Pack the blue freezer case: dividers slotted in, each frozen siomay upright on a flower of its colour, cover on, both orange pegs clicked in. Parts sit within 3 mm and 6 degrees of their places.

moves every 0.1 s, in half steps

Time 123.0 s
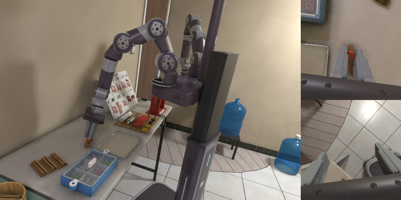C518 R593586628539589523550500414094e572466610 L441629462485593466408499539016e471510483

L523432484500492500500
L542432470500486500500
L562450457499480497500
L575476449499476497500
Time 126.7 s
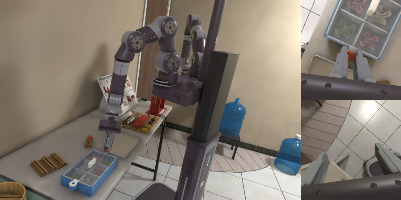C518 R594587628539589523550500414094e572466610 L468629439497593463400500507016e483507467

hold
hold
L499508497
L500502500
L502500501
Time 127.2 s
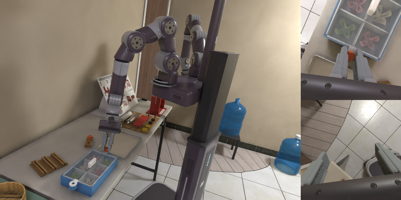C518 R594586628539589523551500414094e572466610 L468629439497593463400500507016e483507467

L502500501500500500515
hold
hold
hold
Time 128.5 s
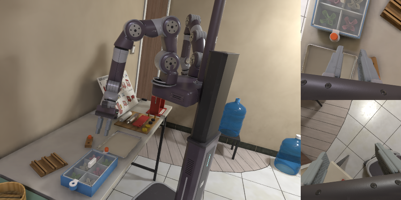C518 R594586628539589523551500414094e572466610 L458616452489592463404500529031e481496476

L435500579499538502500e486506553
L435508579499538502500e486514551
L438516579499538502500e481522547
L449530567499532502500e480534537
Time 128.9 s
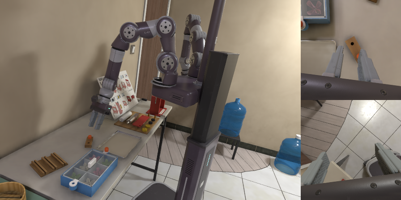C518 R593586628539589523551500414094e572466609 L444619468479591465415501553031e477498487

L459542552500524500500
L475540531502514501500
L491530513502508501500
L501516503
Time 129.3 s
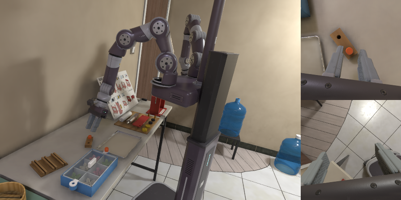C518 R593586628539589523551500414094e572466609 L440627474476591467421501561031e473506492

L501504498
hold
hold
L500510500
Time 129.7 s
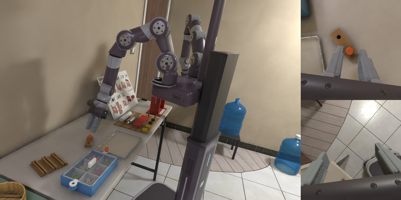C518 R593586628539589523551500414094e572466609 L439627474475591467421500561031e474507491

L501524498
L501532496
L497532493
L497528491
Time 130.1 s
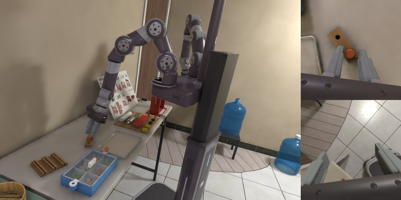C518 R593586628539589523551500414094e572466609 L439634473475591467421501561031e472513491

L497520493
L498510496
hold
hold
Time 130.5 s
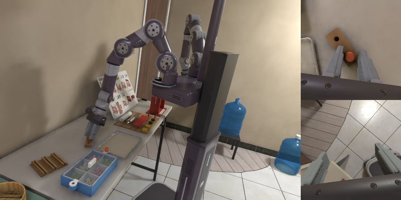C518 R593586628539589523551500414094e572466609 L439637472475591467421500561031e472516490

L503498499502500501469
hold
hold
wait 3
L501484498
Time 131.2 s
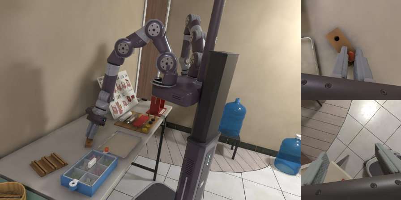C518 R593586628539589523551500414094e572466609 L439637472475591468421500561016e472516490

L501468498
L504448493
L506434484
L509434458498498499500
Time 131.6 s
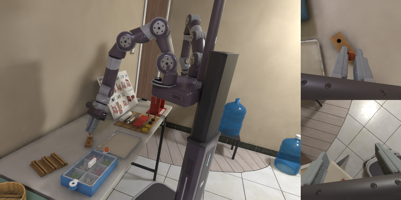C518 R593586628539589523550500414094e572466609 L439626471474591468421499561016e474507489

L513442430
L515458409498498499500
L514474399498496499500
L515488397
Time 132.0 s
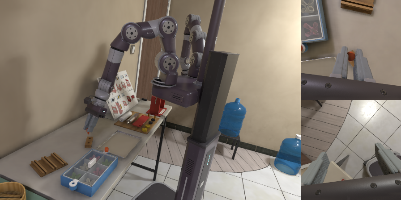C518 R594586628539589523550500414094e572466609 L442617454476592468420500560016e479498477

L515492397
L518496397497498501500
L519498395497496501500
L519498395
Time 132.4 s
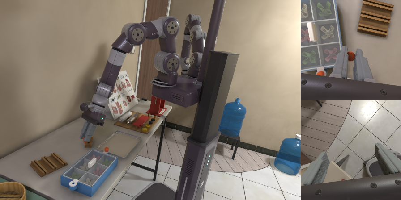C518 R593586628539589523550500414094e572466609 L445616432476591467419500559016e483499464

L516498396500498500500
L515498397500496500500
L516500396
L517502398
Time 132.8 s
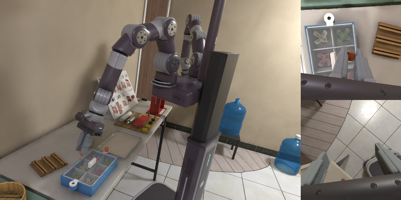C518 R593586628539589523550500414094e572466609 L448616410476592468418499557016e485501451

L516506403498498499500
L515514416
L511520433497498501500
L507522457
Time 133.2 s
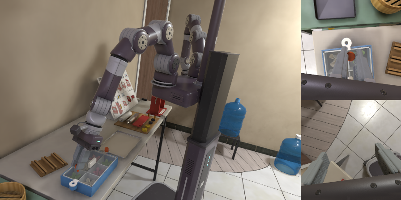C518 R593586628539589523550500414094e572466609 L451620392477592467417499556016e486506438

L503518481
L503510492
L501502498
hold
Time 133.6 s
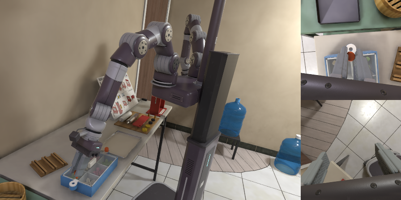C518 R593586628539589523551500414094e572466609 L452622389477591466417500556016e486509437

hold
L500500500
L498504496
L496506495
L494506494
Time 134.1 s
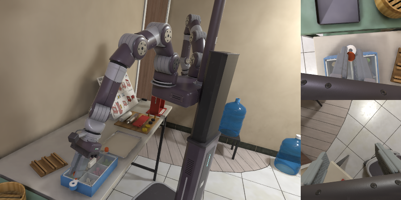C518 R593586628539589523551500414094e572466609 L451624388477591466417500556016e485510436

L494504494
L494504494
L496506495
L499508497
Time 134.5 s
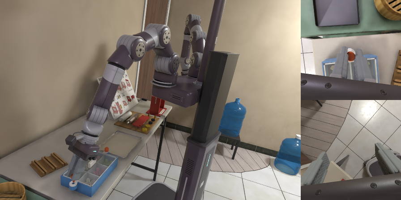C518 R593586628539589523551500414094e572466609 L450625387477591466417500556016e484512434

L499508497
L500508500
L502506501
L502502501
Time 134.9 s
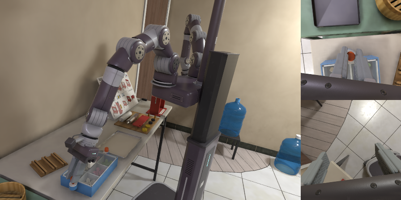C518 R593586628539589523551500414094e572466609 L449627386477591466417500556016e484514434

hold
hold
L502504501
L502510501
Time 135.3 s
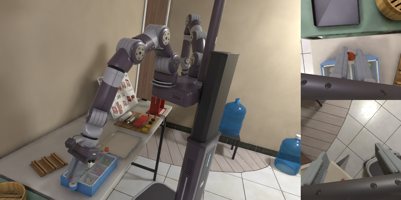C518 R593586628539589523551500414094e572466609 L449628386477591466417500556016e484514434

L501512503
L502514504
L502514504
L504516505
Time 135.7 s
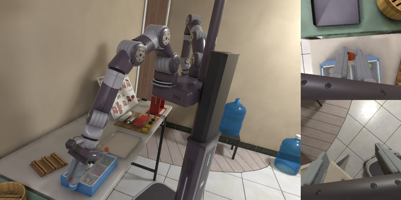C518 R594586628539589523551500414094e572466610 L450629386476591465417500556016e484516435

L504520505
L504524508
L504524508
L506524509
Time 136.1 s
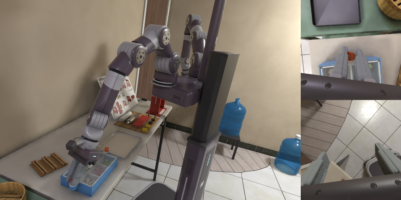C518 R594586628539589523551500414094e572466610 L450630386476590465417500556016e485518435

hold
hold
hold
L504518508
L504512505
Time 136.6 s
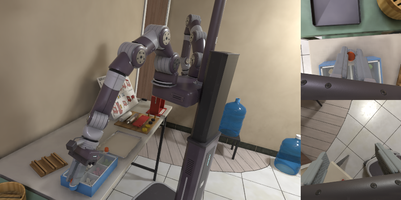C518 R594587628539589523551500414094e572466610 L450630386476590465417500556016e485518436

L502508504
L503502502
hold
L503502502501500498515
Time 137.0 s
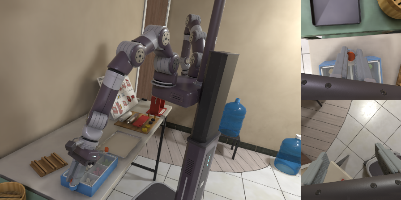C518 R593586628539589523550500414094e572466609 L450630386476591466417500556016e484517435

hold
hold
hold
hold
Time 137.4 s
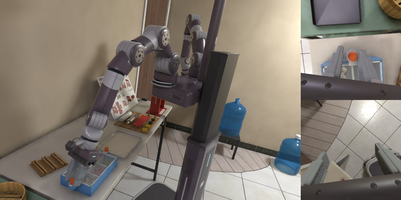C518 R593586628539589523551500414094e572466609 L450630386477591466417500556031e484517434

hold
L501486503
L502468504
L504444505
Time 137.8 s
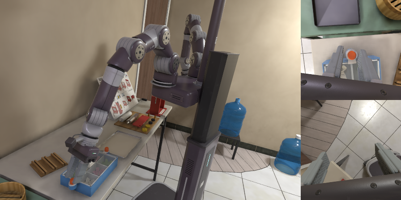C518 R593586628539589523551500414094e572466609 L450625387477591466417500556031e484513434

L511428512500500500539
L523418527
L533416544
L545428559
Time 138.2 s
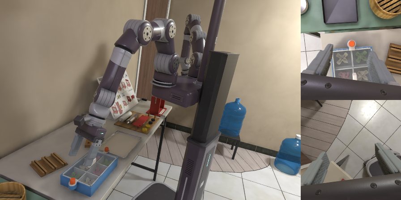C518 R593586628539589523551500414094e572466609 L455608393477591466417500556070e489497440

L554442567
L552456566
L543466558
L531476540
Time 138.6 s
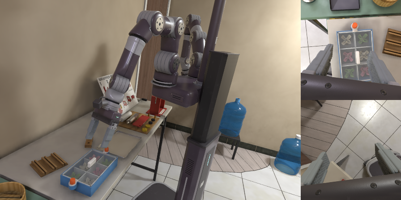C518 R594586628539589523551500414094e572466609 L464599406477591465417500556070e499487454

L519486525
L511494512
hold
hold
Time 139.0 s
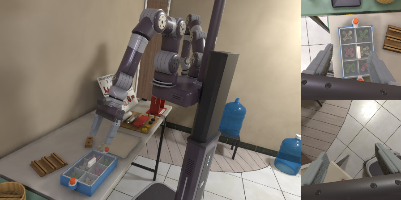C518 R594586628539589523551500414094e572466609 L466597408477591466417500556070e501484457

hold
hold
hold
hold
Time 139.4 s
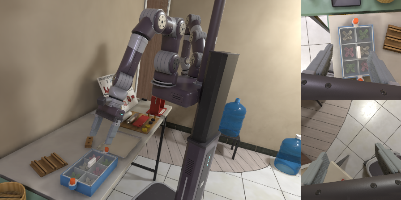C518 R594586628539589523551500414094e572466609 L466598409477591466417500556070e501484456

hold
hold
hold
hold
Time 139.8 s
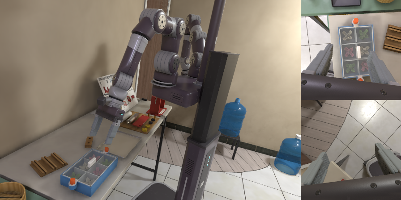C518 R594586628539589523551500414094e572466609 L466598408477591466417500556070e501484456

done
